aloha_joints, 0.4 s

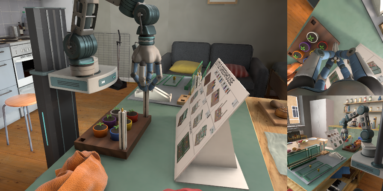R joints 58 -48 10 111 1 58 -16, 488 -204 962, 1 -1 -100, 100 8 1, 11, tips 0 -14 157, 15 0 156, 0 16 157, -15 0 157. Torso joints 578. Base. Camera 795 -989 1234, -35 87 -35, 93 38 1
[1.016, -0.840, 0.175, 1.942, 0.012, 1.015, -0.271, 0.07, 0.000, -0.014, 0.157, 0.015, 0.000, 0.156, 0.000, 0.016, 0.157, -0.015, 0.000, 0.157, 0.578, 0.000, 0.000, 0.000]

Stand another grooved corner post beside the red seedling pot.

[1.011, -0.862, 0.194, 1.993, 0.043, 0.940, -0.268, 0.00, -0.001, 0.012, 0.141, -0.021, -0.001, 0.130, -0.003, -0.021, 0.130, 0.023, -0.001, 0.128, 0.578, 0.000, 0.000, 0.000]
